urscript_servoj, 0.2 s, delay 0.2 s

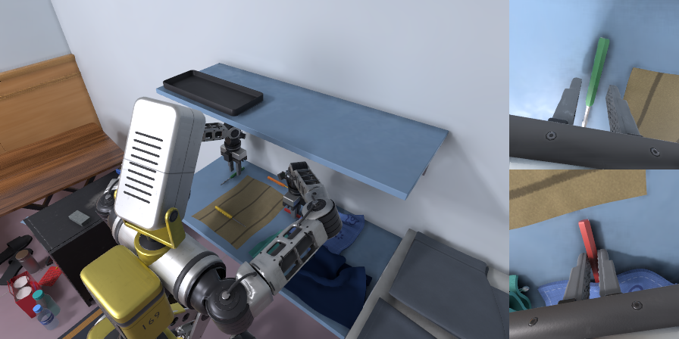R joints 100 11 -115 64 -70 73 -42, 544 -64 13, 1 0 -100, 100 1 1, 12. L joints 100 33 -115 58 108 -78 21, 579 279 28, 0 -1 -100, -1 -100 1, 33. Torso joints 239. Base. Camera -152 -477 873, 59 51 -63, 64 -76 -3
servoj([1.7445, 0.1865, -2.0133, 1.1159, -1.2265, 1.2819, -0.7388]) # right
rq_move(228) # right
servoj([1.7393, 0.5688, -1.9987, 1.0059, 1.8826, -1.3642, 0.3677]) # left
rq_move(179) # left
set_torso([0.239])
set_base([0.000, 0.000, 0.0000])

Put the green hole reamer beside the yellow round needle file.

rq_move(255) # right
servoj([1.7143, 0.5609, -2.0004, 0.9913, 1.8704, -1.3468, 0.3759]) # left
rq_move(199) # left
set_base([0.000, 0.000, -0.0003])
